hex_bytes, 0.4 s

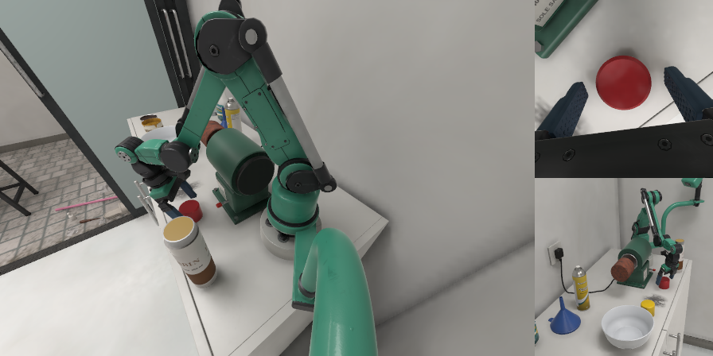R -206 354 300, 31 95 2, 6 0 -100, 76. Camera 395, 0 65 76, 100 0 0

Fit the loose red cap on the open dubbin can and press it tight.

7FC8038D0800800800003
